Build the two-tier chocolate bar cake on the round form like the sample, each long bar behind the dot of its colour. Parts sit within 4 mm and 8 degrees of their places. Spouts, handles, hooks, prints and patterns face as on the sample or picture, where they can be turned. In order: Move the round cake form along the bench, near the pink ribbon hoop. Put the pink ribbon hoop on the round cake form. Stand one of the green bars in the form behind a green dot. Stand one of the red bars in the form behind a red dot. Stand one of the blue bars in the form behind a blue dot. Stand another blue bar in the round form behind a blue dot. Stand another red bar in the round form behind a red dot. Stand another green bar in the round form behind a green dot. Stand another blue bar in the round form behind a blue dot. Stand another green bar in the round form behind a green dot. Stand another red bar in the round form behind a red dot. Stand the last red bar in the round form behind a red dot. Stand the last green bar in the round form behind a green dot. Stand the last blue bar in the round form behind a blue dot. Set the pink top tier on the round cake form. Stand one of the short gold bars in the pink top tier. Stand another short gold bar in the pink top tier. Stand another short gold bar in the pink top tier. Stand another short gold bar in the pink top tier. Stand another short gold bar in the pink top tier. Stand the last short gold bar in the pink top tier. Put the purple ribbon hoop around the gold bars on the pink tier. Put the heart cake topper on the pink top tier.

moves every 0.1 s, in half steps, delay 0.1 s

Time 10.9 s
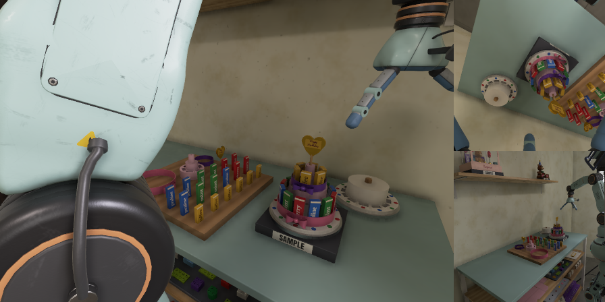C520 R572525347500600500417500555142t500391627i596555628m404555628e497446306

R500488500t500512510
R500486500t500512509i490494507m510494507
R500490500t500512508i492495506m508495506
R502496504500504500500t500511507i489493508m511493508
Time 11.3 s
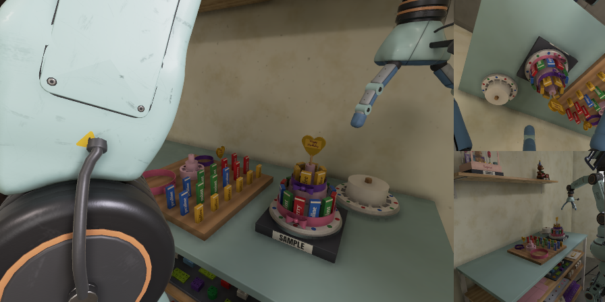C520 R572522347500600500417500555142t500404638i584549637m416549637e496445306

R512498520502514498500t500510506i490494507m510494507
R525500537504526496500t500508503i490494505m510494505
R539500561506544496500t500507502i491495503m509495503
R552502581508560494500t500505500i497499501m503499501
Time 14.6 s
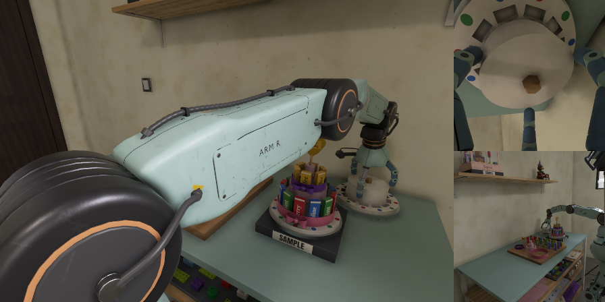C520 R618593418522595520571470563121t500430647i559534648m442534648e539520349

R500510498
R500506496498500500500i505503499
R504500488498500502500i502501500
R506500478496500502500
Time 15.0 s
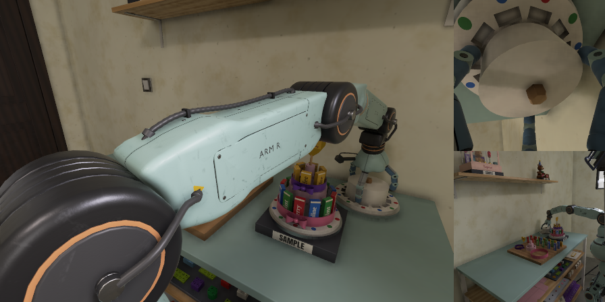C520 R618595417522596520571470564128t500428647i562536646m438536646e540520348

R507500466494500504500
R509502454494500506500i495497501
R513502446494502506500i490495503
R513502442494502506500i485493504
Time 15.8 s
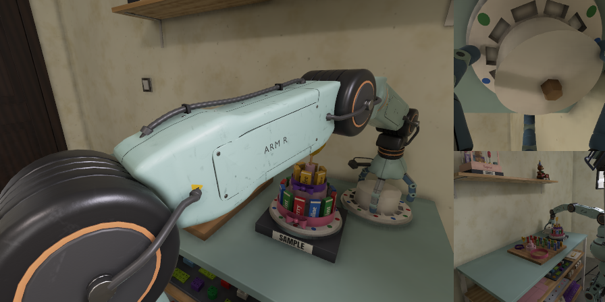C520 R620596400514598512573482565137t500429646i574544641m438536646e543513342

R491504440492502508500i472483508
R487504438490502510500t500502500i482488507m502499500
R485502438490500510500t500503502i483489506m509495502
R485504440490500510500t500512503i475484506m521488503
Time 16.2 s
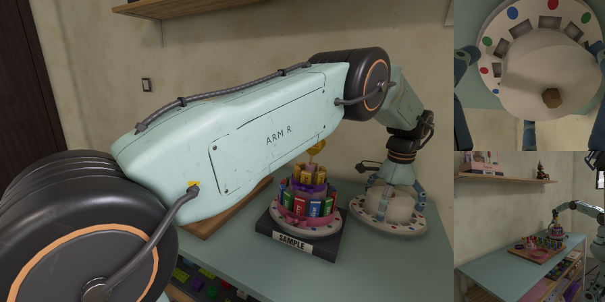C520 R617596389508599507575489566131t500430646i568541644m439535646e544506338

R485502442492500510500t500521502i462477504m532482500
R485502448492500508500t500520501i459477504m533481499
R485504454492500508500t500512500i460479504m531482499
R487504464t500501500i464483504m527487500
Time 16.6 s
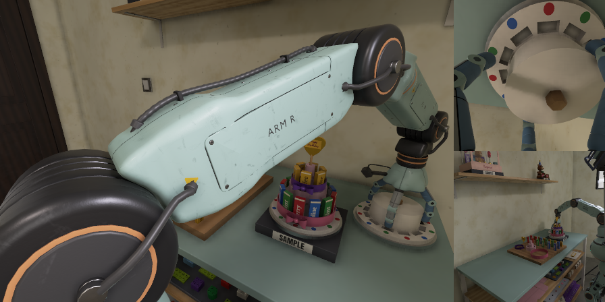C520 R615595379503600503575496567113t500451649i570536645m442530647e544501335

R491506476494502504500t500478497i490498502m498506499
R494506482t500486497i494501502m499505499
Rt500494497
R500504492498500502500t500503499i493498503
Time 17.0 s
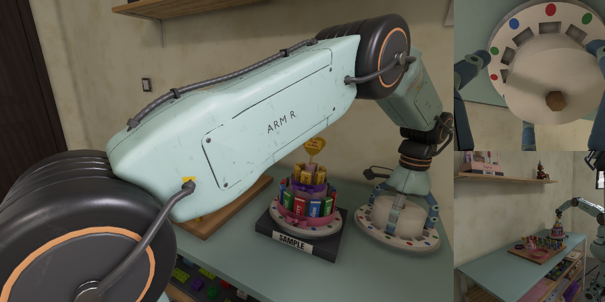C520 R613596376501600501575499566126t500437647i571539644m440534647e544500334

Rt500503500i493497503
Rt500500501
Rt500497500
hold
Rt500497500
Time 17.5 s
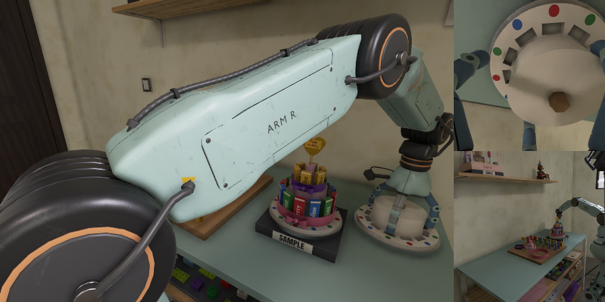C520 R613596375500600501575499566127t500438646i573541643m440534646e544500334

Rt500494501i492496504m502499501
Rt500501501i483491506m510494502
Rt500513501i471484507m522487501
Rt500524500i458477506m534480498
Rt500521499i456477504m536481497
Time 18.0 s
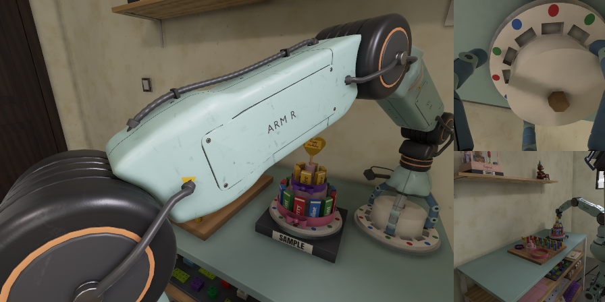C520 R613596376500600501575499566119t500444648i571538644m442531647e544500334

Rm536483497
Ri458481503
Rt500501500i458482503
hold
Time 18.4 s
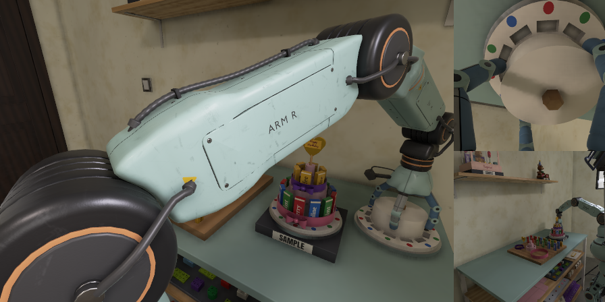C520 R614596375501600501575499566104t500460647i569533645m442524647e544500334

Rm537490497
Ri459485503
R498502498t500502500
R498498498m538492497
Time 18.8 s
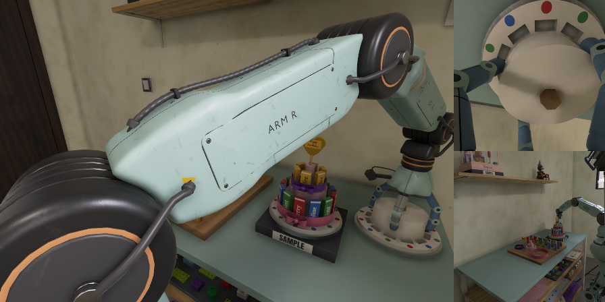C520 R613595375500600501575499566104t500459647i568531646m441522647e544500333

R498488500
R498474500i461486502
R500460502t500503499
R500452500i461488502m538494497
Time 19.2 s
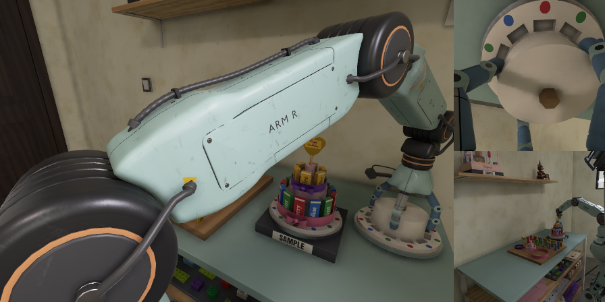C520 R613593375499600500575500566104t500458647i568530646m441521647e543498333

R500450500
R500456500
R500472500
R500484500
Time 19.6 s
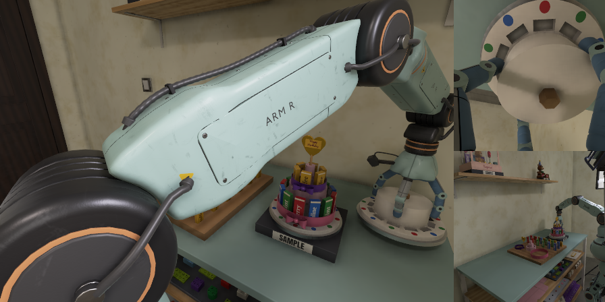C520 R613585375500600500575500566104t500458647i568530646m441521647e542495333

Rm539494497
hold
hold
hold
R500496498t500505499i459487502m540493496
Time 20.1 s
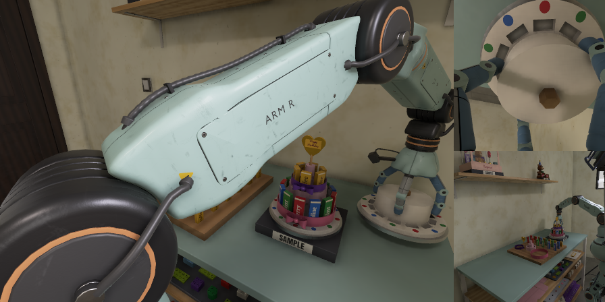C520 R613584375500600500575500566104t500458647i568530646m441521647e542494333

R500498498t500506499i458486502m541492496
R498504500
R498510500m542492495
R500516500
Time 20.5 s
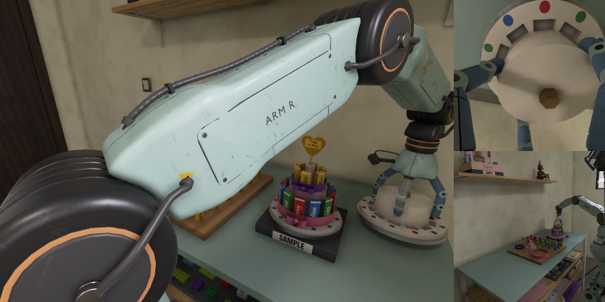C520 R613585375500600500575501566104t500458647i568530646m441521647e542495333

R500522500
R500524500502500498500
R500526500
R500520500
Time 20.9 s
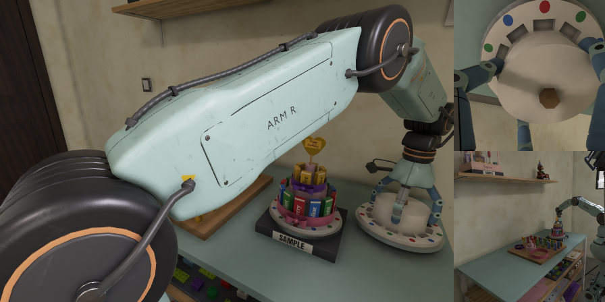C520 R613592375500600500575500566104t500458647i568530646m441521647e543498334

R498512498
R498504498
R500504500500500500500t500503500i468489503m532490498
Rt500501500i489497503m511498501
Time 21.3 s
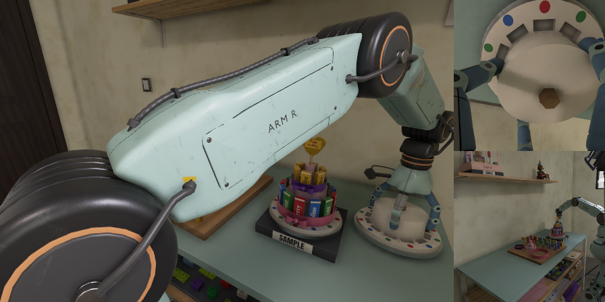C520 R613595375500600500575500566104t500458647i568529646m440520647e544500334

Rt500499500i501501500m499501500
Rt500498499i503502500m498503500
Rt500496499i504503500m497504500
Rt500472499i512512494m486513499
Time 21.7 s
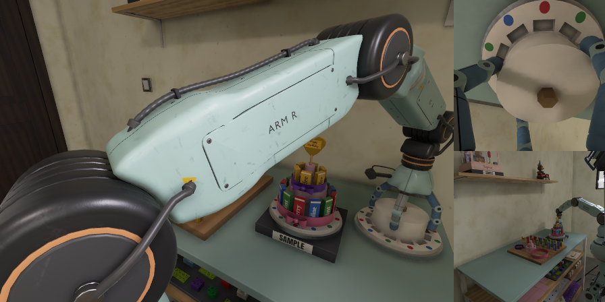C520 R613595375500600500575500566111t500455647i571532646m437522647e544500334

Rt500465499i512514492m483522495
Rt500475499i506510495m491516497
Rt500490499i498504500m502507500
Ri493499504m508499502
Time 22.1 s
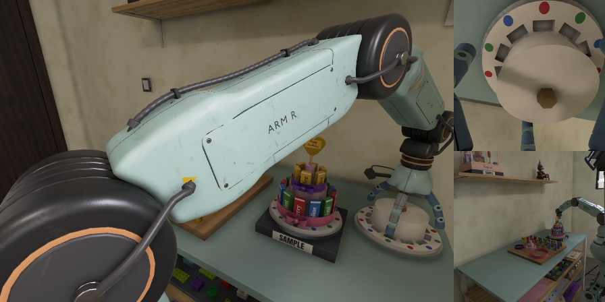C520 R613595375500600500575500566142t500422646i581544640m423541644e544500334

Ri492497505m508497502
R504502504t500501500i491496504
R508502508i492496503
R512502514
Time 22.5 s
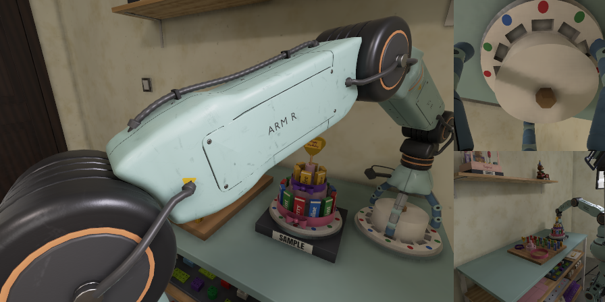C520 R614595376500600500575500566142t500422646i571541645m432539647e544500334

R516502518t500504500i494496501m505498500
R514504516i495497500
R510502510t500504500i495497500m504498500
R504500506t500503500m502499500
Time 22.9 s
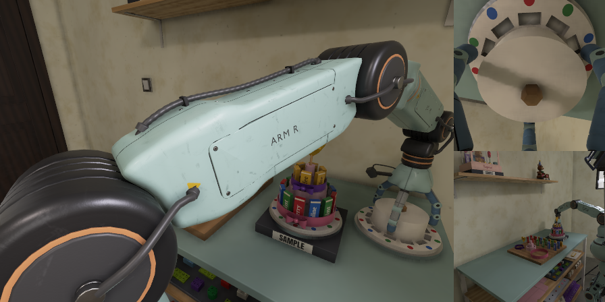C520 R617596379500600500575500566131t500426646i564537647m437537647e546507335

Rt500500501i497498501m503498501
R500500500t500507502i488493502m513493502
Rt500502501i496498501m504498501
Rt500511501i486492501m513492501
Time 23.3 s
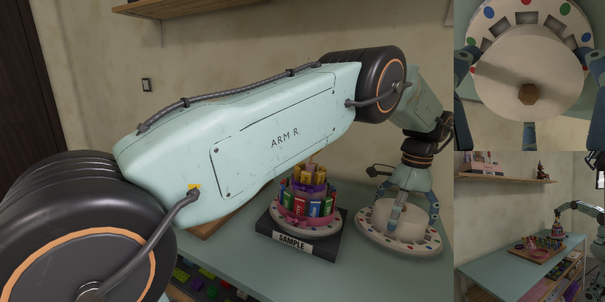C520 R617596379500600500575500566117t500431648i557533648m443533648e546508336

Rt500520500i474485499m526485499
Rt500527499i464479496m536480496
Ri464480496m535480496
R500496500t500524500i465480497m534481497
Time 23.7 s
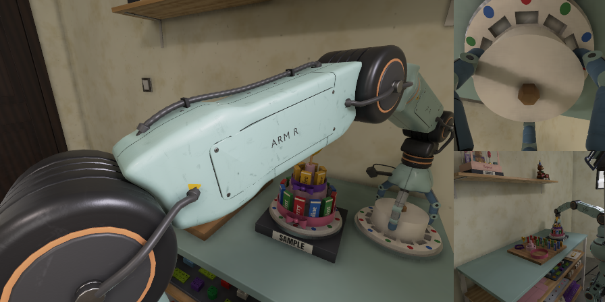C520 R617596379500600500575500566112t500435648i555532648m445532648e546508336

R500488500t500521501i469482498m530483498
R500474500t500518501i473484499m527485499
R500458500t500516501i476486500m524487500
R500450500t500514501i478487500m522488500
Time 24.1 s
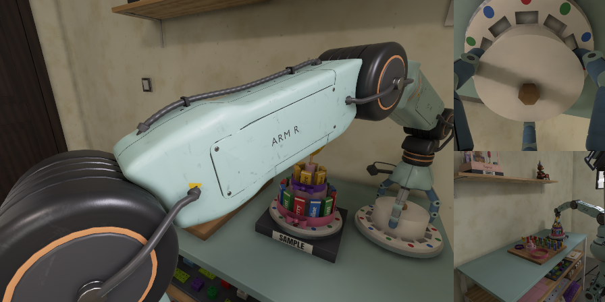C520 R617592379500600500575500566112t500435648i555532648m445532648e545506335

R500446500t500513501i479488500m520489500
R500460500t500512501
R500476500i480489500m519489500
R498490498
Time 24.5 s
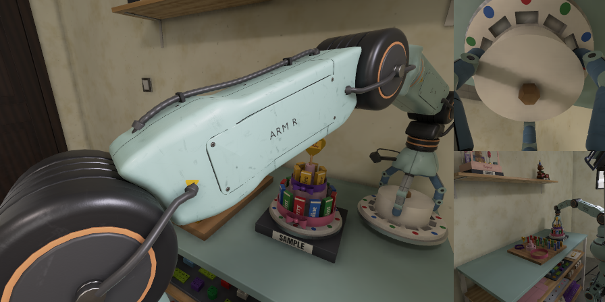C520 R617585379500600500575500566113t500435648i556532648m445532648e545503335

Rt500512501m519490500
hold
R500494500
hold
hold
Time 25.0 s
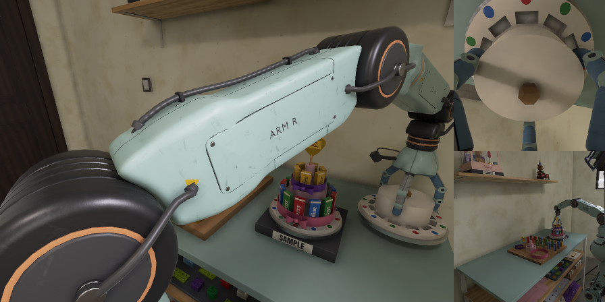C520 R617584379500600500575500566113t500435648i556532648m445532648e545503335

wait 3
R498494498
hold
R498492500
hold
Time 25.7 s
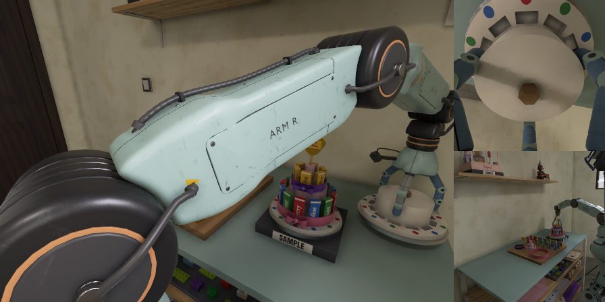C520 R617585379500600500575500566113t500435648i556532648m445532648e545503335

hold
R498488498
R498476498
R494448492
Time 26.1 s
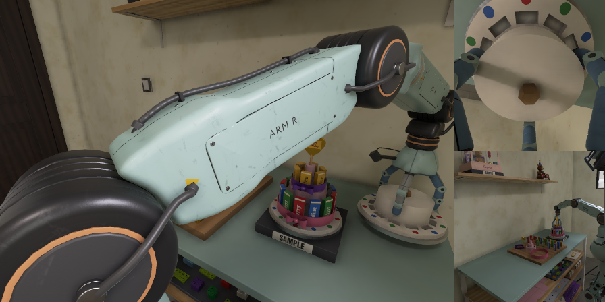C520 R617583379500600500575500566113t500435648i556532648m445532648e544502335

R488422484
R475404465500502500500
R459400445
R444412427500502500500
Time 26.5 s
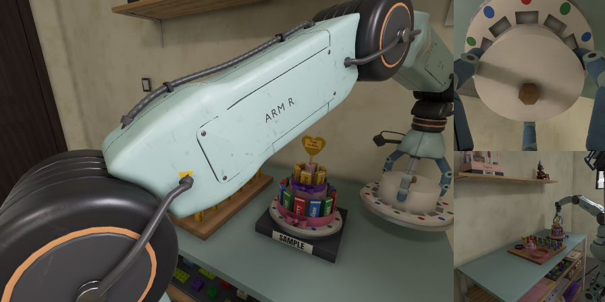C520 R614570375500600500575500566113t500435648i556532648m445532648e540491331

R434434413500504500500
R430460406500506502500
R428480402
R430492404498504502500
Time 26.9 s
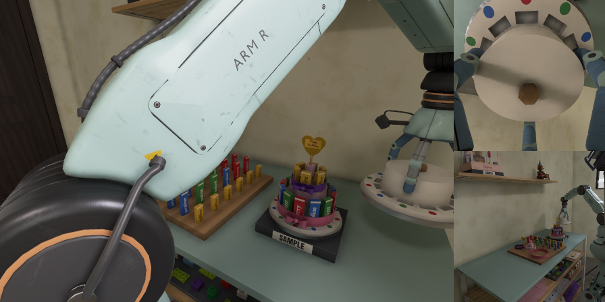C520 R599556354500600501577499563113t500435648i556532648m445532648e523462317

R428494408498504502500
R418494412498506502500
R410494422498506500500
R403494446498504500500
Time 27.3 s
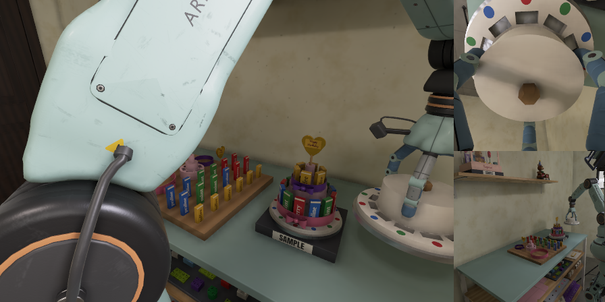C520 R582556334500600500580499560113t500435648i555532648m445532648e508450306

R395494474498506502500
R394494510500506502500m520491500
R397494538500504502500
R397494556498504502500
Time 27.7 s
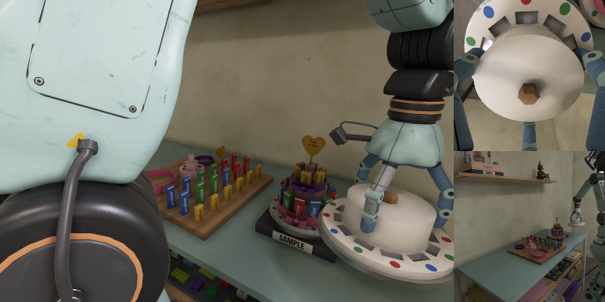C520 R562556330501600500582499558113t500435648i556532648m445532648e495444303

R395494568500506502500
R398494572500506502500
R400494570500504502500
R400494570500504502500
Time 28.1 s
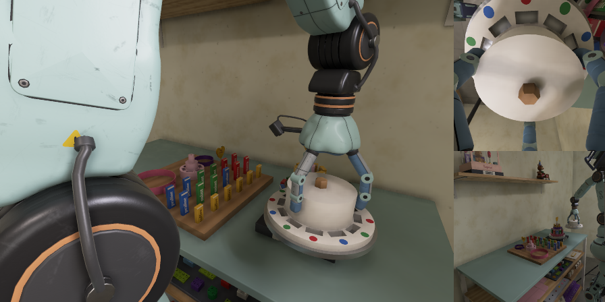C520 R540556343501600499584500554113t500435648i556532648m445532648e483442301

R400494570502504502500
R398494574502506502500
R398494572
R400494572500504502500
